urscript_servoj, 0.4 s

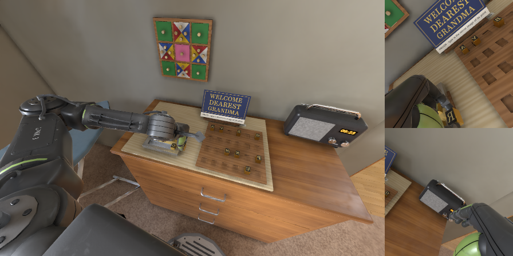R joints 116 67 -76 110 -92 96 -137, 436 -306 352, 0 0 -100, 100 0 0, 96, tips 15 -12 123, 21 106 124, 4 106 125, -13 107 122, -28 104 102. L joints 83 62 -94 136 44 -82 86, 409 209 81, 0 0 -100, -99 -12 0, 11, tips 15 -28 124, 15 -63 126, 6 -45 63, -10 -43 56, -22 -42 51. Torso joints 409. Base. Head 24 45. Camera 97 32 536, 65 28 -71, 40 -92 0
servoj([2.0287, 1.1724, -1.3209, 1.9262, -1.6108, 1.6673, -2.3976]) # right
rq_move(0) # right
set_thumb([0.015, -0.012, 0.123]) # right
set_index([0.021, 0.106, 0.124]) # right
set_middle([0.004, 0.106, 0.125]) # right
set_ring([-0.013, 0.107, 0.122]) # right
set_little([-0.028, 0.104, 0.102]) # right
servoj([1.4548, 1.0770, -1.6332, 2.3771, 0.7663, -1.4231, 1.5055]) # left
rq_move(227) # left
set_thumb([0.015, -0.028, 0.124]) # left
set_index([0.015, -0.063, 0.126]) # left
set_middle([0.006, -0.045, 0.063]) # left
set_ring([-0.010, -0.043, 0.056]) # left
set_little([-0.022, -0.042, 0.051]) # left
set_torso([0.409])
set_base([0.000, 0.000, 0.0000])
set_head([0.4103, 0.7843])

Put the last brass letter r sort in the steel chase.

servoj([2.0326, 1.1663, -1.3198, 1.9166, -1.6094, 1.6725, -2.4012]) # right
servoj([1.4691, 1.3089, -1.6575, 2.3569, 0.7938, -1.2458, 1.3223]) # left
rq_move(255) # left
set_thumb([0.016, -0.046, 0.119]) # left
set_index([0.018, -0.045, 0.120]) # left
set_little([-0.022, -0.042, 0.050]) # left
set_torso([0.407])
set_base([0.000, 0.000, 0.0002])
